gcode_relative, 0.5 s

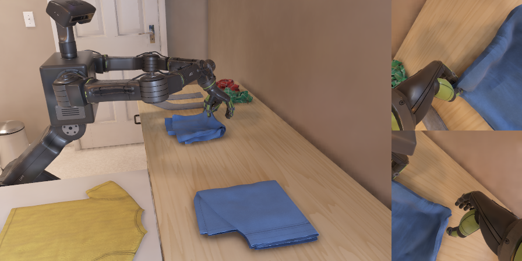R 613 -110 888, -10 0 -100, 99 1 -10, 64, tips 15 7 125, 21 87 125, 4 87 125, -13 87 121, -28 89 109. L 614 107 817, -46 9 -89, -87 16 46, 3, tips 14 -32 124, 22 -49 125, 4 -50 127, -13 -48 122, -28 -49 109. Base. Camera 280 -1423 1423, 16 90 -41, 98 -18 -2

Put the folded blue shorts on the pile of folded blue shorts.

T1 G91 G1 X17.1 Y11.3 Z-36.1 A0.0 B0.7 C0.1 S64.4
T2 G91 G1 X0.0 Y0.0 Z0.0 A0.0 B0.0 C0.0 S0.0
